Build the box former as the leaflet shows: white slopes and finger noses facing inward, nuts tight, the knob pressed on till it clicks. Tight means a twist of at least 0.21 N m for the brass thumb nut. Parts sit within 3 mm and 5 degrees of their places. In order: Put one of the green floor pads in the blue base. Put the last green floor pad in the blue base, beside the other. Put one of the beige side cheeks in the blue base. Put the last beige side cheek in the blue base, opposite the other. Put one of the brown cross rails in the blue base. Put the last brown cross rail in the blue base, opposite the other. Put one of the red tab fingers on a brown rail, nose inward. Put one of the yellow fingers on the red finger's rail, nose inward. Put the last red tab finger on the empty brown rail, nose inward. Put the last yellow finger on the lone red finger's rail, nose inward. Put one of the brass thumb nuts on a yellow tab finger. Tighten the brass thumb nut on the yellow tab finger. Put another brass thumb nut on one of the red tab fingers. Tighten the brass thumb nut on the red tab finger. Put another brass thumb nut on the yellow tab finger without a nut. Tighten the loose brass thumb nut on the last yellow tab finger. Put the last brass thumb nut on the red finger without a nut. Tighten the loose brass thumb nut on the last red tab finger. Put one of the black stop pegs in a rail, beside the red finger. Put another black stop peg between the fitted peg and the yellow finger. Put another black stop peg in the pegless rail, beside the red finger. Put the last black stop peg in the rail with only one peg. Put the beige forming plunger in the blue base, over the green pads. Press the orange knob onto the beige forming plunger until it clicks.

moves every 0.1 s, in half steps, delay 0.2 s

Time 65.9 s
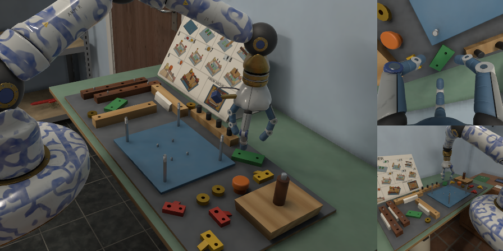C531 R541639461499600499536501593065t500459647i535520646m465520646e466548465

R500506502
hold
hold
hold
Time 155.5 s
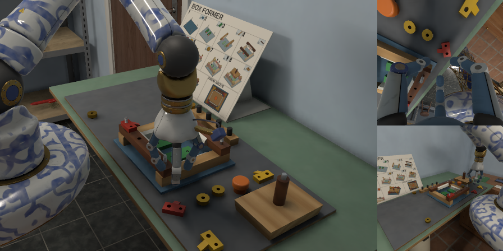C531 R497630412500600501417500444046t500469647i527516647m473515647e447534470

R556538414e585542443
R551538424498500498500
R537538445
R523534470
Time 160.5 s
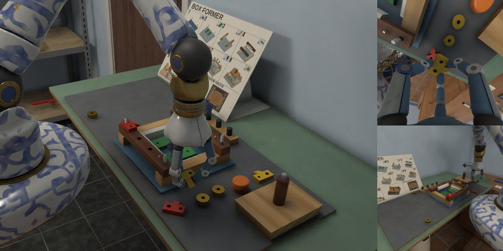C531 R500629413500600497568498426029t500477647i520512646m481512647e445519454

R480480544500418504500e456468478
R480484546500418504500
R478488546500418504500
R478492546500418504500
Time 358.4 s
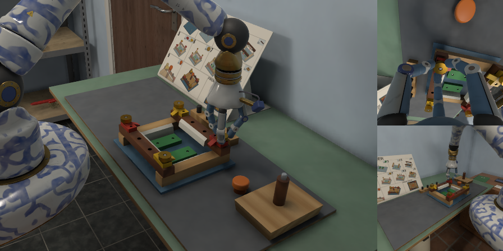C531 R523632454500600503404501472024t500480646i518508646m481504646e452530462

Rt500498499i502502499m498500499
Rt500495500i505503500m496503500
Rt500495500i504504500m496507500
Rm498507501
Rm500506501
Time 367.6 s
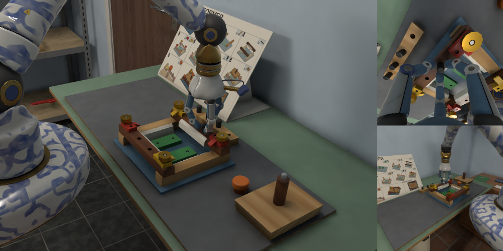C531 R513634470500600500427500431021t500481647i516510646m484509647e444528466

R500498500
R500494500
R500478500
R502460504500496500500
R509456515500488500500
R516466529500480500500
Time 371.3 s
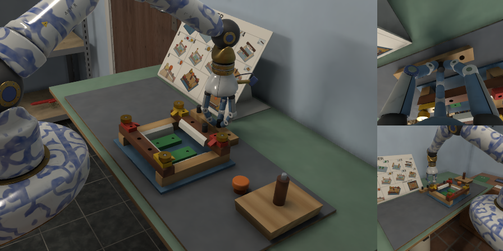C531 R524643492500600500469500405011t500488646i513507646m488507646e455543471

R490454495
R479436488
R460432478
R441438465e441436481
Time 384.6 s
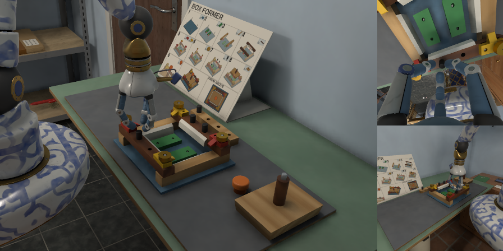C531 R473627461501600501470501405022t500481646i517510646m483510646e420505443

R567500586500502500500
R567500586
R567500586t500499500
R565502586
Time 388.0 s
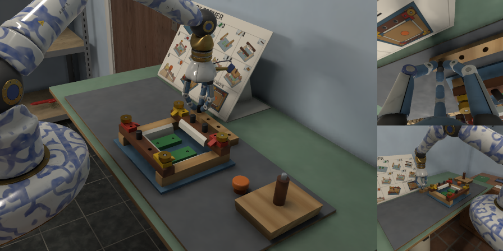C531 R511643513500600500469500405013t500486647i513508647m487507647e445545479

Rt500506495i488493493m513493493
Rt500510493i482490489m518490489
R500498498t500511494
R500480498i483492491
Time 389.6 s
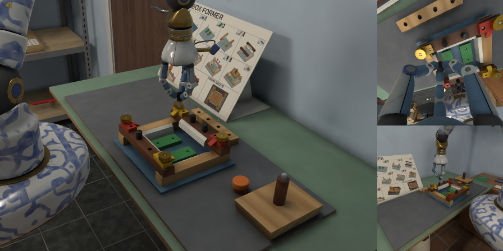C531 R495618480501600501468502405010t500488645i512506646m488506646e428515458

R452514402
R454516408
R457520414
R471526441
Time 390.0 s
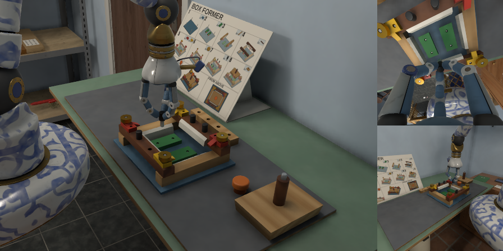C531 R485621458500600501469501405010t500488645i512506646m488506646e424507444

R485528467i483493490m517493490
R493518485
hold
hold
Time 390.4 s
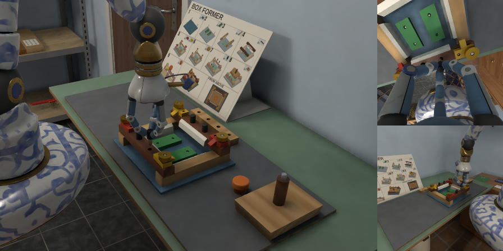C531 R479626447500600500469500405010t500488645i512506646m488506646e423504438

hold
hold
hold
hold
R502504500496500500500
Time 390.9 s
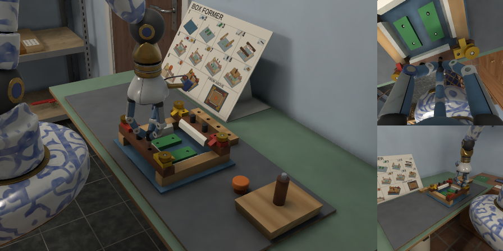C531 R479626447500600500469500405010t500488645i512506646m488506646e424504438

R502508500494500499500
R502508500
R500510500
R500510500
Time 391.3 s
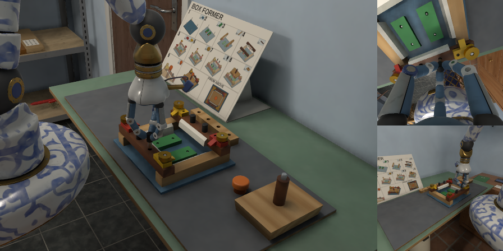C531 R479627447500600497469498405010t500488645i512506646m488506646e424505440

R500510500i482494491
R500512500
R500516498
R500518498
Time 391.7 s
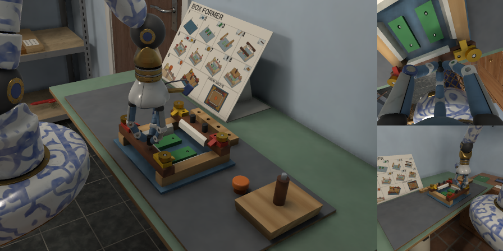C531 R479630447500600497469498405010t500488645i512507646m488506646e426506443

R500516500
R500510500
Ri482493490m518494490
hold
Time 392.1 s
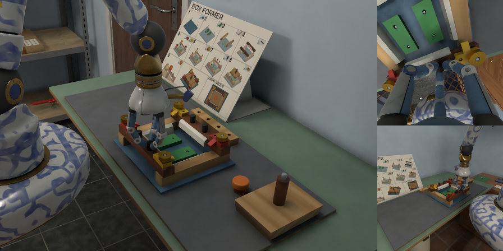C531 R479633447500600497469497405010t500488645i512507646m488506646e428508445

hold
Rt500505498i491496496m509497496
Rt500499500i499500500m500499500
Ri501500500m499500500
Rt500498500i501501500m499501500
Rt500498500i502501500m499501500
Rt500497500m498502500
Rt500491500i508505499m492505499
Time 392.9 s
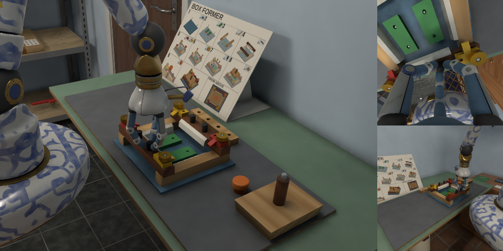C531 R479634447500600497469498405014t500486646i513508647m486507647e428508445

Rt500492501i507504500m493505500
hold
Rt500497500
Rt500498500
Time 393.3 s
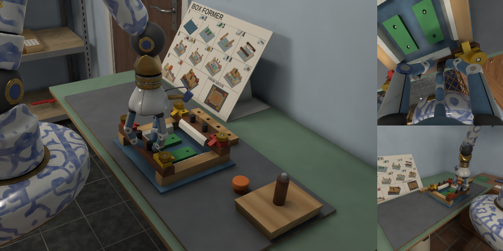C531 R479634447500600497469498405029t500478646i520512646m480511646e428508445

Rt500499500
R500488500
R502470498
R519456490
R544450478500502500500
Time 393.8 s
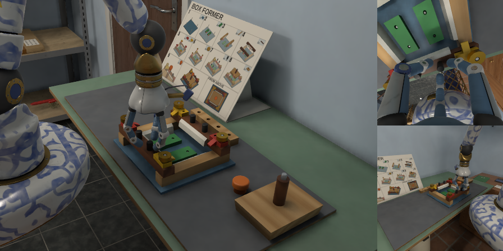C531 R480632447500600498469498405033t500476646i521512647m479512647e427507444

R569458464500506502500
R588474455500506502500
R597488450500506500500
R599492448500506498500
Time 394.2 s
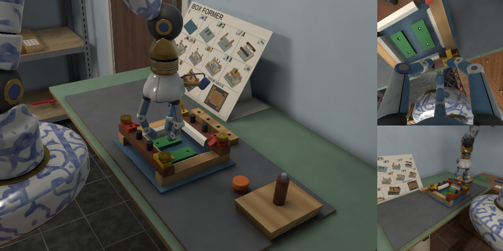C531 R493622440499600498466498406033t500476646i521512647m479512647e431507442

R597492450500506498500
R597492450500506498500
R597492450500506498500
R599492448502506498500
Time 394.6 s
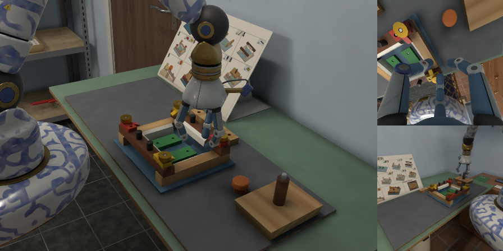C531 R512620430499600498463498407033t500476646i521512647m479512647e443513444

R599492448502506498500
R599492448500508498500
R594494452500506496500
R590496454500506496500
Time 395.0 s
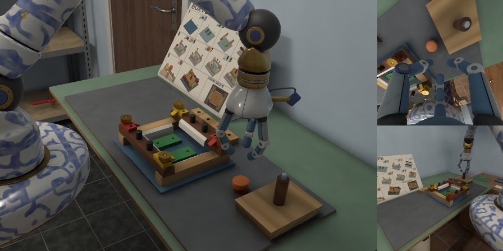C531 R536618418498600499458499409033t500476646i521512647m479512647e464526440

R574504462
R548514476500504498500
R525516488
hold
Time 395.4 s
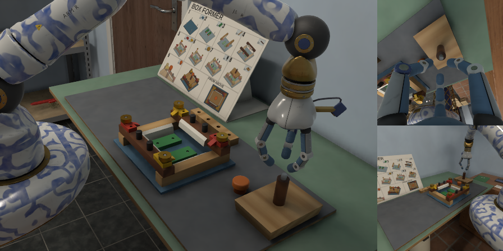C531 R552619410499600500455499411033t500476646i521512647m479512647e477537434

hold
hold
hold
hold
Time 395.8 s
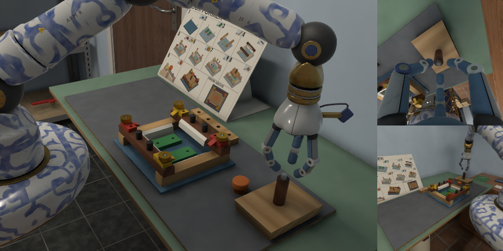C531 R553621409500600500454500411033t500476646i521512647m479512647e478538433

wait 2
R495512506
R493524509500498500500
R495534508
R498538504
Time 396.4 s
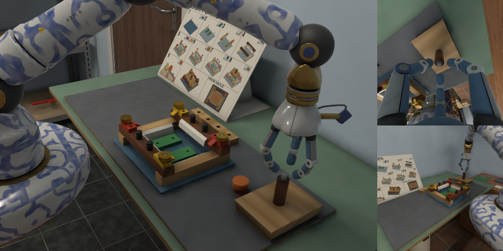C531 R552623410500600500455500411033t500476646i521512647m479512647e477538434

R498538500
R500532500
R500520500
hold
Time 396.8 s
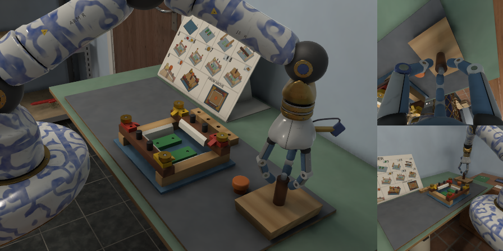C531 R552631411500600500455500411033t500476646i521512647m479512647e479540435

hold
hold
Rt500504500i495497500m504497500
hold
Rt500504500m505497500
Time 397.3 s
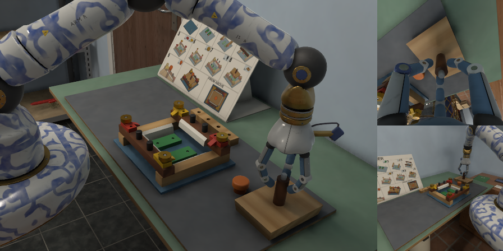C531 R552632411500600500455500411033t500476646i521512647m479512647e479541435

Rt500504501i499500500m505498500
Rt500504500i500500499m501500499
Rt500505500m500500499
Rt500506499
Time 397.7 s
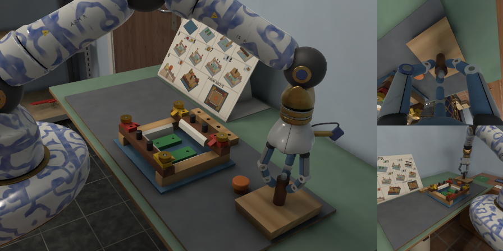C531 R552632411500600500455500411024t500481647i518511647m482510647e479541435

Rt500503499i494497498m506497498
Rt500508496i486492494m515492494
Rt500513493i480489490m520489490
R500488500t500510494i484492492m516492492
R498470502
R491450507500494498500t500511495i484492492m517492492e483474507
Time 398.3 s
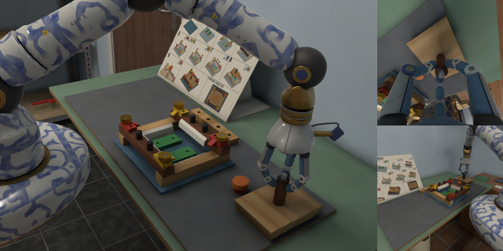C531 R552632411500600500455500411020t500485646i517509646m483509646e479541435

R483434515500486500500t500512494i482491490m519491490e473464512
R470432527500476500500t500514493i480490489m521490489
R454438542500464500500t500515492i479489488m521489487
R443444551500458500500
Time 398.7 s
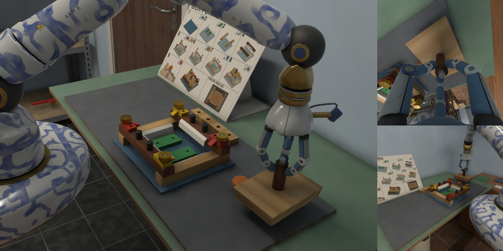C531 R548619414501600500465500406020t500485646i517509646m484509647e473533437

R439446555500454502500i479490488
R437452557500452502500
R435462559500450502500
R433476560500450502500
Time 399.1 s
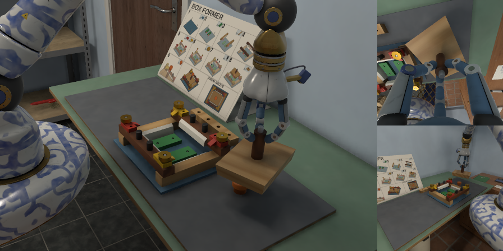C531 R537609424501600500493500400019t500485646i517509646m484509646e462523439

R432488562500448502500
R432494562500446502500
R430494564500446502500t500514493m521490488
R432494562500448502500
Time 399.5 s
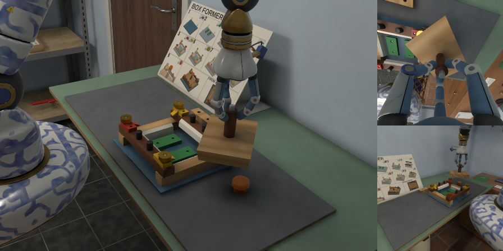C531 R522605437501600500531500405019t500485646i517509646m484509646e447513439

R430494562500448502500
R433494560500448500500
R432494562500448500500
R437502559500452502500
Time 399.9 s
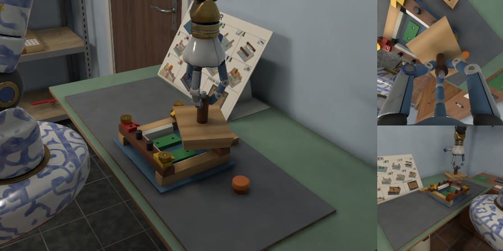C531 R506604452502600500569499428019t500485646i517509646m484509646e433505435

R443516551500458502500
R461528537500470500500i478491488
R478532518500484500500
R491526507500494502500
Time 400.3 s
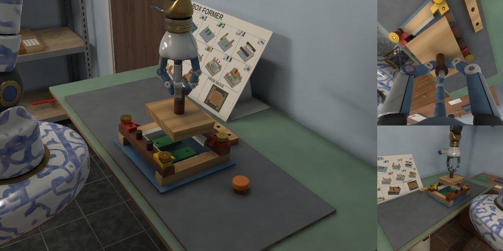C531 R494608463502600500588498452019t500485646i517509646m484509646e428504434

R498512502
hold
hold
hold
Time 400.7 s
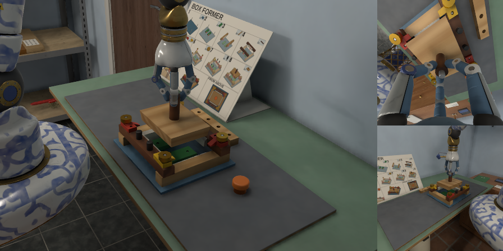C531 R492612464501600500589499455019t500485646i517510646m484509646e429504436

hold
hold
Rm522491488
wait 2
R494500499500500496500
R490504499499500494500
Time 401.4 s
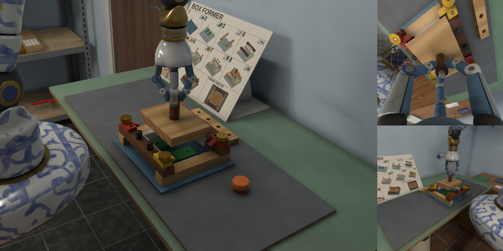C531 R493612464501600500589499455019t500485646i517510646m484509646e429504436

R492506499
R498506500
R500508500i477492488
R500510500
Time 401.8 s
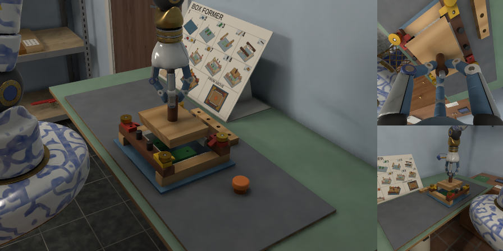C531 R491613464504600499589496455019t500485646i517510646m484509646e428504435

R500518500
R500528500
R498536500
R498540500
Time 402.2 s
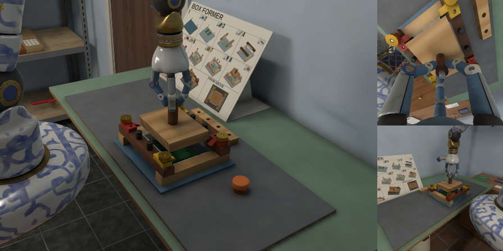C531 R491617464503600499589497454019t500485646i517510646m484509647e430505438

R500532500
R500522498
R500510500
hold
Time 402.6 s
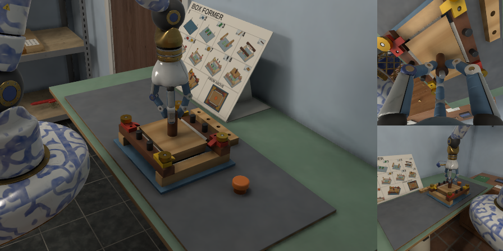C531 R491625464503600499589497455019t500485646i517510646m484509647e433507441

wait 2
R500500500t500507497i488495495m512495495
Rt500499500i499500500m501500500
Ri501500500m499500500
Rt500498500i501501500m499501500
Rt500498500i501501500m499501500
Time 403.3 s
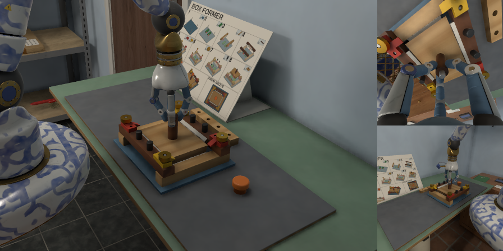C531 R491626464504600499589496455022t500484646i518511647m483510647e434508442

Rt500498500i502501500m498501500
Rt500490500i507504499m493504499
Rt500487500i509505499m491506499
Ri507504500m493504500
hold
Ri501500500
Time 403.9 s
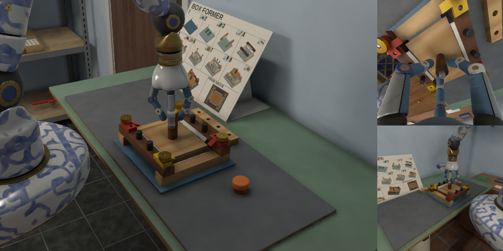C531 R491626464504600499589497455041t500472646i525515646m475514646e434508442

hold
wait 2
R500488500
R500472500
R502452496500502500500
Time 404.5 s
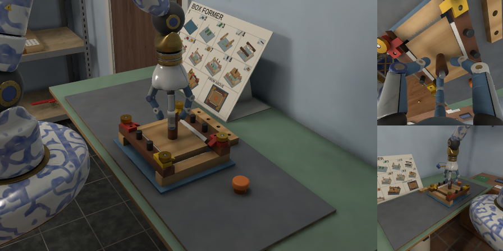C531 R491625464504600499589496455046t500469646i527516646m473515647e433507441

R507436491
R520444482
R537470471
R545496462500500502500
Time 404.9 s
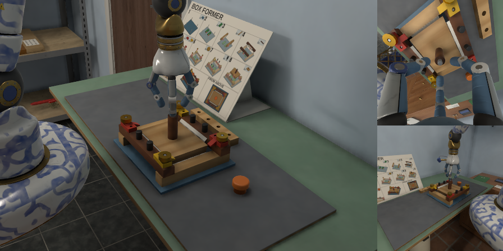C531 R493614462504600500589496454046t500469646i527516646m473515647e429504436

R548512460500500502500e531516517
R554524454
R561536449500500502500
R569544442
